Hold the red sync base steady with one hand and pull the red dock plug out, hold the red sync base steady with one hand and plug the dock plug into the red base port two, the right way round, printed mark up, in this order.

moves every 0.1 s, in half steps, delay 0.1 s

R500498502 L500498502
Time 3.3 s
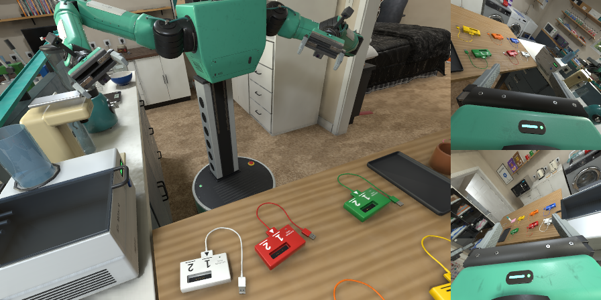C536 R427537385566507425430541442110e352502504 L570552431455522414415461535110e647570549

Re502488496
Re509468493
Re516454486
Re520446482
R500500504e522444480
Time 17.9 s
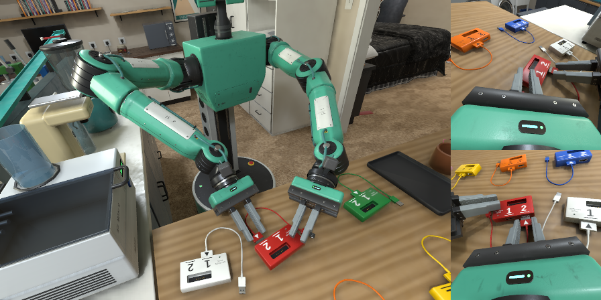C536 R513616325546553429416500446025e415538396 L533614319447539425418500558014e575571450

R505502494500504500500
R505502492
R505502492
R505502492
R505502492
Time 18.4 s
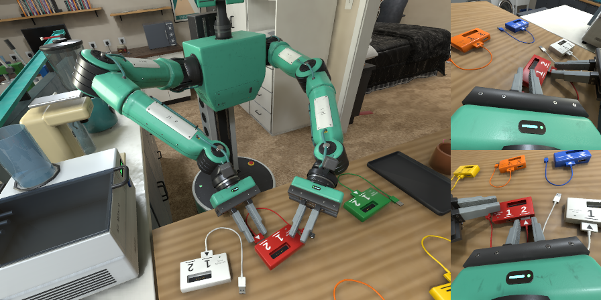C536 R514616324544553428415500448025e417537395 L533614319447539425418500558014e575571450

R505502492
hold
R505502492
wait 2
R507502489
R510502485
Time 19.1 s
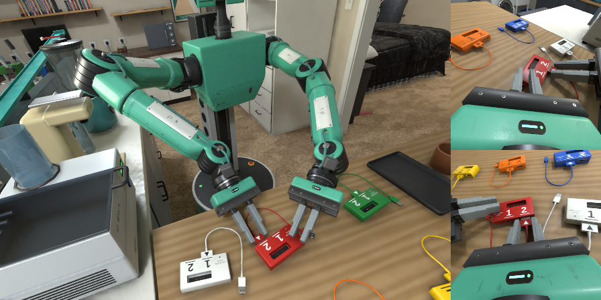C536 R514616323544554428415500448025e418537395 L533614319447539425418500558014e575571450

R510502485
R511502487
hold
hold
R508502497
R506502501
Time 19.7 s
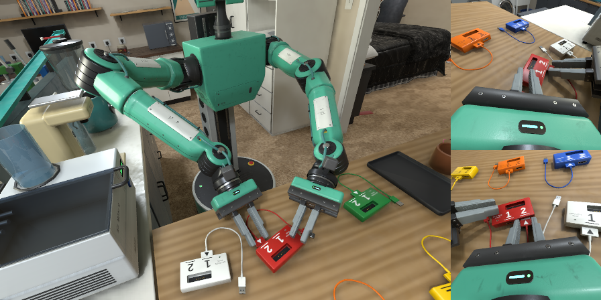C536 R514616322544554428415500448025e419537395 L533614319447539424418501558013e575571450

R504502502
hold
R506502505
hold
hold
R502502500502490500500
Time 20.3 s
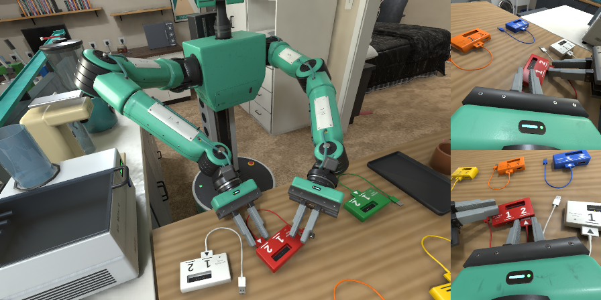C536 R514616322544553427414500448025e419537395 L533614319447538425418500558014e575571450

R498502498500482500500
R496502500500486500500 L493542507
R496502502 L493540507
R496502504500500500500 L495530508
R495502506 L493518507
